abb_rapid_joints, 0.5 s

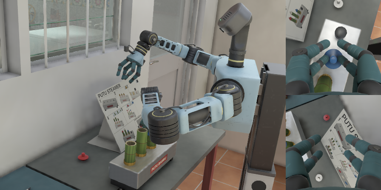R joints 86 53 -67 104 -88 75 -89, 542 -135 347, 37 45 -82, 77 -64 0, 45, tips 19 -31 131, 19 31 130, -19 31 131, -19 -31 131. L joints 78 54 -88 129 -90 57 -108, 357 32 194, 0 -55 -83, -100 0 0, 12, tips 19 15 131, 19 -14 130, -19 -17 131, -19 17 131. Torso joints 738. Base. Camera 119 1395 826, 20 -92 -33, -97 -23 7
T_ROB_R: MoveAbsJ [85.8,52.6,-66.7,104.0,-88.1,74.7,-89.1], vmax, fine, tool0;
T_ROB_R: g_MoveTo 45.4;
T_ROB_R: Set_thumb [18.9,-31.0,130.8];
T_ROB_R: Set_index [18.6,30.6,130.5];
T_ROB_R: Set_middle [-18.6,30.9,131.1];
T_ROB_R: Set_ring [-18.6,-31.1,130.9];
T_ROB_L: MoveAbsJ [78.4,54.0,-87.8,129.4,-90.2,56.6,-107.8], vmax, fine, tool0;
T_ROB_L: g_MoveTo 12.2;
T_ROB_L: Set_thumb [18.6,14.5,131.2];
T_ROB_L: Set_index [18.6,-13.9,130.3];
T_ROB_L: Set_middle [-18.6,-17.1,130.8];
T_ROB_L: Set_ring [-18.6,17.1,130.7];
Set_torso [737.6];
Set_base [0.0,0.0,0.0];

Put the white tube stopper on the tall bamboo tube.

T_ROB_R: MoveAbsJ [85.8,52.7,-66.6,104.0,-88.1,74.7,-89.2], vmax, fine, tool0;
T_ROB_R: g_MoveTo 45.8;
T_ROB_R: Set_thumb [19.0,-31.7,130.6];
T_ROB_R: Set_index [18.6,30.5,130.5];
T_ROB_R: Set_middle [-18.6,30.7,131.1];
T_ROB_R: Set_ring [-18.6,-30.8,130.9];
T_ROB_L: MoveAbsJ [82.1,45.8,-86.6,128.8,-92.7,58.3,-95.7], vmax, fine, tool0;
T_ROB_L: g_MoveTo 41.6;
T_ROB_L: Set_thumb [18.6,29.1,130.5];
T_ROB_L: Set_index [18.6,-28.9,130.9];
T_ROB_L: Set_middle [-18.6,-28.4,131.0];
T_ROB_L: Set_ring [-18.6,29.4,130.9];
